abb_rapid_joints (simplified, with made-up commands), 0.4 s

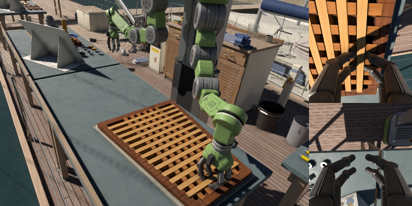R joints 85 -12 74 50 123 144 -52, 120 -623 84, 0 0 -100, 0 100 0, 23, tips 18 -19 146, 18 19 146, -18 19 146, -18 -19 146. L joints 54 8 40 60 127 138 -16, 363 580 31, 0 0 -100, -1 100 0, 13, tips 18 14 146, 18 -14 146, -18 -15 146, -18 14 146. Torso joints 736. Base. Camera 849 850 633, -53 -67 -52, -81 58 7
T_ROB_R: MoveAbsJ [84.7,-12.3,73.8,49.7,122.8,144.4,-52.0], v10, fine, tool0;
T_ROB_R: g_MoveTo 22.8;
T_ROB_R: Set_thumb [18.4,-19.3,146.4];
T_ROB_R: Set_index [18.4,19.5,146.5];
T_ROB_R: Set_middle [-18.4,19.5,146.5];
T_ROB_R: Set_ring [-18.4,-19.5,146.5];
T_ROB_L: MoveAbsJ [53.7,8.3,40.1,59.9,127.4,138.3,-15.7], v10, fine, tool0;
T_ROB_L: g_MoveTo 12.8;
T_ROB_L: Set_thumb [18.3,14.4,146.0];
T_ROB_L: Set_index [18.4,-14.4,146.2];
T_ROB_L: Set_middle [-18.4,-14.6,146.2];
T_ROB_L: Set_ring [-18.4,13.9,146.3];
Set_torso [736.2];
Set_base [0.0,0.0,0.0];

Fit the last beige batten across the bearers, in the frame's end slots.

T_ROB_R: MoveAbsJ [84.8,-12.4,73.9,49.7,122.7,144.5,-52.1], v10, fine, tool0;
T_ROB_R: g_MoveTo 22.6;
T_ROB_R: Set_thumb [18.4,-19.5,147.2];
T_ROB_R: Set_index [18.4,19.0,146.9];
T_ROB_R: Set_middle [-18.4,19.0,146.9];
T_ROB_R: Set_ring [-18.4,-19.0,146.9];
T_ROB_L: MoveAbsJ [53.9,8.7,40.6,59.2,126.8,139.1,-16.5], v20, fine, tool0;
T_ROB_L: g_MoveTo 18.0;
T_ROB_L: Set_thumb [18.3,17.2,145.2];
T_ROB_L: Set_index [18.4,-16.4,145.4];
T_ROB_L: Set_middle [-18.4,-16.7,145.5];
T_ROB_L: Set_ring [-18.4,16.3,145.4];
Set_base [0.2,0.0,0.0];
